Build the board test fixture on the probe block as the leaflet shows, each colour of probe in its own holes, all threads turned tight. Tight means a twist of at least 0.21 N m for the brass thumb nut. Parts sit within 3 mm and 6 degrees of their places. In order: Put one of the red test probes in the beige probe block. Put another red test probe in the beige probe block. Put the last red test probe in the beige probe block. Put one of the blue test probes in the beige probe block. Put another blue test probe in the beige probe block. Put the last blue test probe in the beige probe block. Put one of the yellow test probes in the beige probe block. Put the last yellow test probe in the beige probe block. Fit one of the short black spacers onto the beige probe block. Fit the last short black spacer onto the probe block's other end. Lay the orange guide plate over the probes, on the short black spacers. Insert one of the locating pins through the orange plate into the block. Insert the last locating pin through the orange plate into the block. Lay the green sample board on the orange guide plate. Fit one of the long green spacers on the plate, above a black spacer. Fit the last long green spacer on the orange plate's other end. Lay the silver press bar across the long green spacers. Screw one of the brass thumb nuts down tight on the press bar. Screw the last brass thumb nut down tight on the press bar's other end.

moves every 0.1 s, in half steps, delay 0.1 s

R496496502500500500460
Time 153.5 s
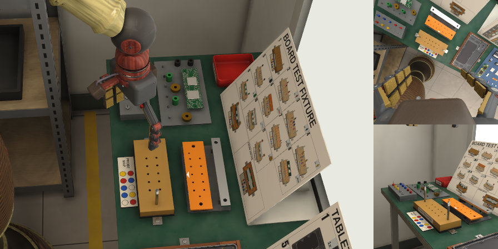C553 R490762449501600500561499421132e404634452

R497500508500498500460
R498504520500492500460
R500512544500484500500
R501520567500476500500
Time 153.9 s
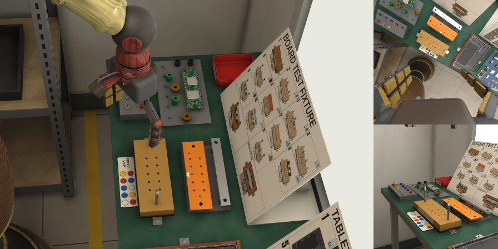C553 R491764454500600500566500425128e405634453

R501530582500468500460
R503536591502464499460
R503542591502464499460
R502546589502464499460
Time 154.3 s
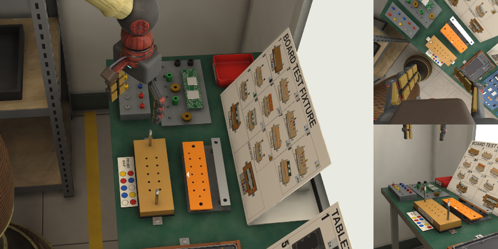C553 R492773473500600499583499444095e411638460

R502550589502464499460
R501554587502464499460
R502558584502462499460
R503560582504462500460
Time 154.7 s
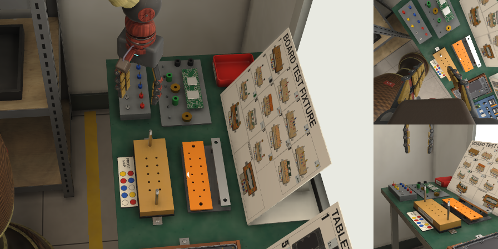C553 R492785493500600498595500469058e420644469

R502562580504464500464
R501566578502464499500
R501570576502466499500
R503572571502468499500
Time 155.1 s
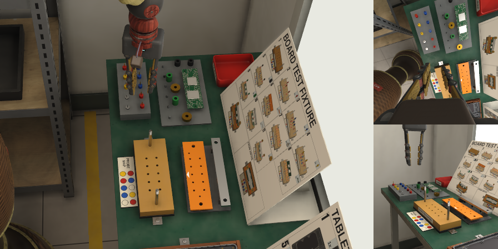C553 R493800510499600499600501496023e430653480

R503568556504474498500
R500560539504480498500
R499546522502488499500
R500530509502494499500
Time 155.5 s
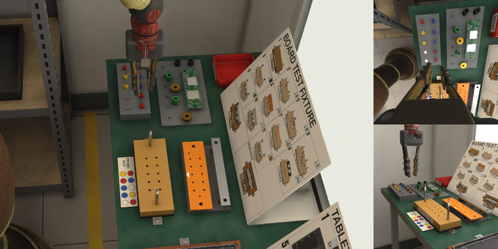C553 R493814520499600499599501511022e437663489

R499514503
hold
hold
hold
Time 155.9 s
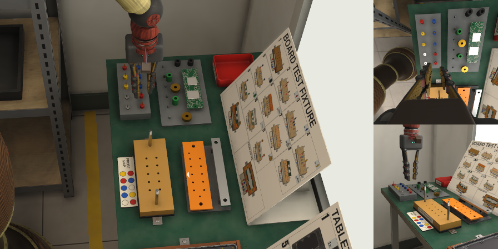C553 R493816521500600500599500512022e438664489

hold
hold
hold
R498494496
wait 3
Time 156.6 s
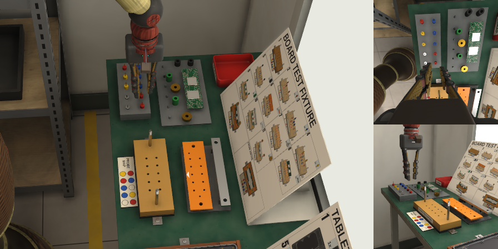C553 R493816520500600500599500512022e437664489

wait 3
R498506501
R498518501
R500530500
R500534500
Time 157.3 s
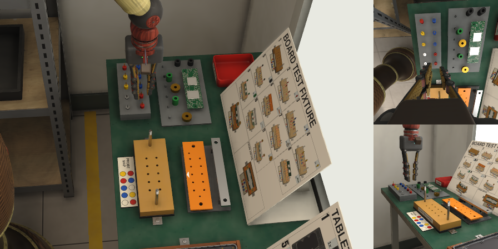C553 R493819521500600500599500512022e439666490

R497528499
R497516497
R499504498
hold
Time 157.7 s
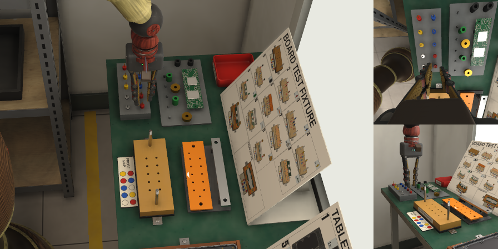C553 R493825521500600500599500512022e441669491

hold
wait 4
R497506499
R497514499
R499522498
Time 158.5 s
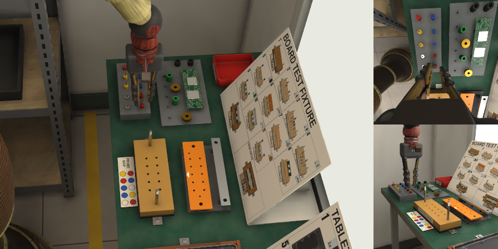C553 R493826521500600500599500512022e442671492

R501524497
R499522498
R497514499
hold
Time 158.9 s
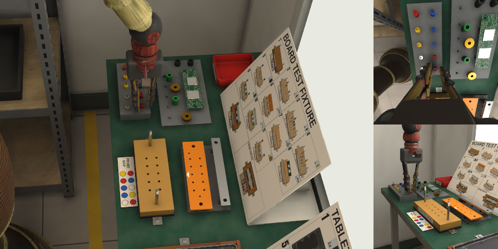C553 R494832521500600500599500512022e444674493

hold
R499496498500500500478
R499498498
hold
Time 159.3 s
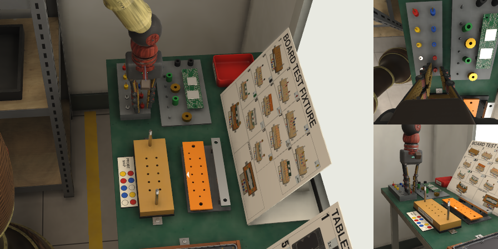C553 R494832521500600500599500512022e444674493

hold
hold
hold
hold
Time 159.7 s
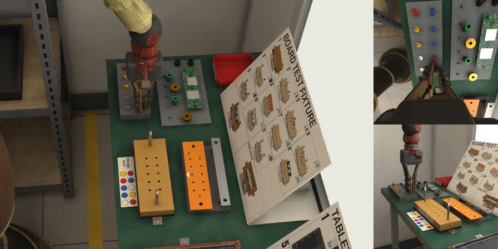C553 R494832521500600500599500512009e444674493

hold
hold
hold
R497482499
R497464499
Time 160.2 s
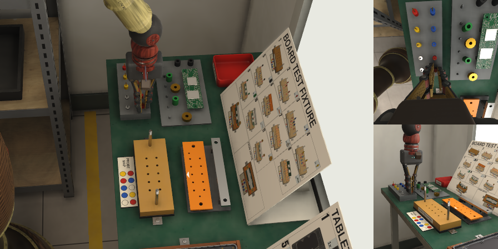C553 R494831521500600500599500512009e444674493

R499442498
R499426494
R505408481
R509402461500500500500
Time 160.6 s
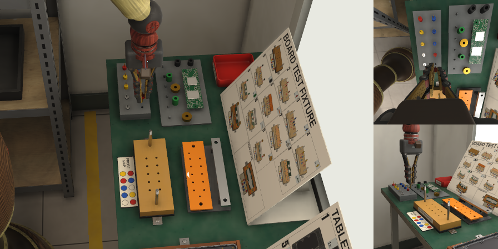C553 R494816519500600500599500512009e437663488

R516408441
R520418426
R521432414
R524444404
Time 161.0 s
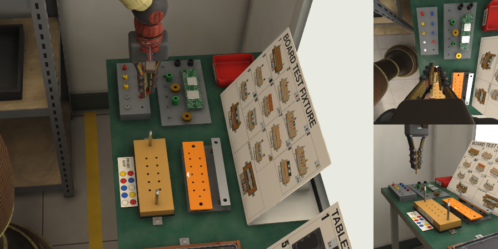C553 R498798504500600501599500512009e431653476

R526466399
R525488397
R521526412
R515562434
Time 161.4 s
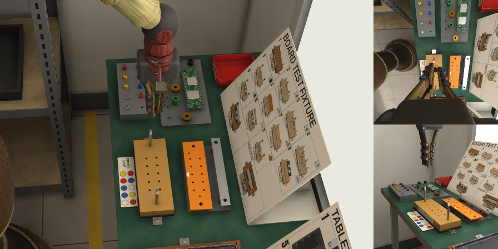C553 R503796483500600501599500512009e433651466

R507590462
R502600484
R498590496499498498500
R496572500
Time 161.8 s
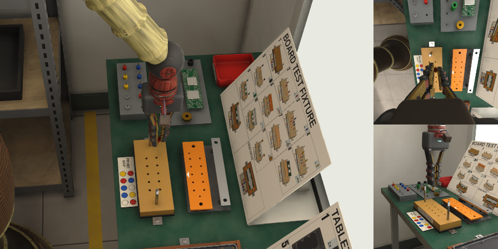C553 R505816478499600500599501513009e444663466

R496550500
R496530500
R496512500
hold
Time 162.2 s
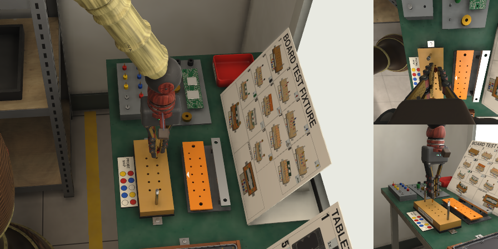C553 R505824478500600500599500513009e448668467

hold
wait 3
R496496502
hold
hold
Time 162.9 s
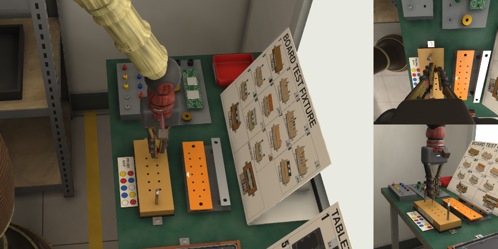C553 R505824478500600500599500513009e448668467

R498498501
hold
hold
hold
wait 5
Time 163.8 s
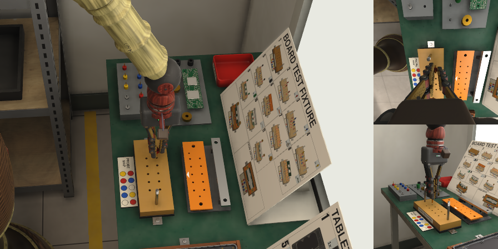C553 R505824478500600500599500513009e448668467

R497500499
R497506499
R496506500
R496504502
R498502501
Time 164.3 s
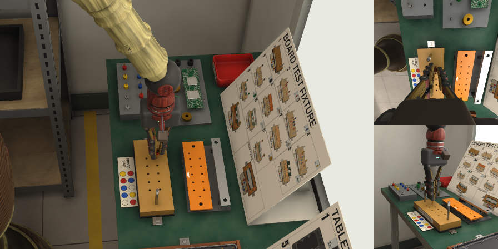C553 R505826478500600500599500513009e449669467

R497504499
hold
hold
hold
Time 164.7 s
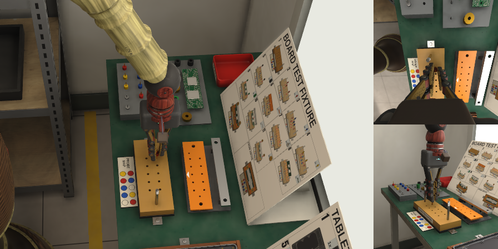C553 R505827478500600500599500513009e449670467

hold
R498506501
R498514501
R498516501
R498512501
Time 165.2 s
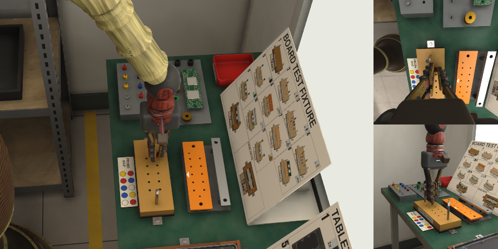C553 R505830478500600500599500513009e451672467

hold
hold
R496498500
hold
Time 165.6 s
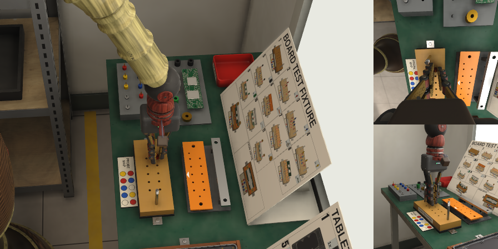C553 R505831478500600500599500513009e451672468

hold
R498498501
R498498501500502500510
R498498501500500500505
hold
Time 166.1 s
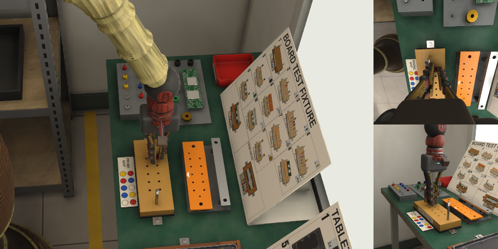C553 R505831478500600500599500512009e451673468

hold
hold
hold
hold
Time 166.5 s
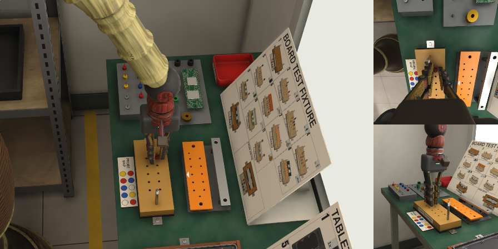C553 R505831478500600500599500513014e451673468

hold
hold
R497484499
R497468499
R498444501
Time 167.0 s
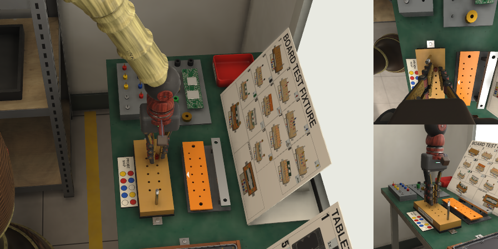C553 R505828478500600500599500513014e450670467

R498424501
R499408503
R495408509500502500508
R491426530
